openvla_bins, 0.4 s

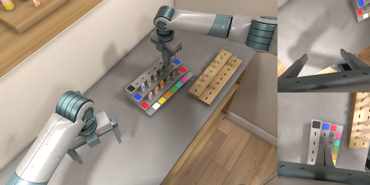R 127 -132 1100, 12 54 84, 71 54 -45, 1. L -128 184 786, 8 56 82, 88 -44 21, 128. Base. Camera 952, -8 -56 -82

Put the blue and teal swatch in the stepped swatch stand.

129 130 133 124 125 130 0 128 128 128 128 128 128 255 128 128 128
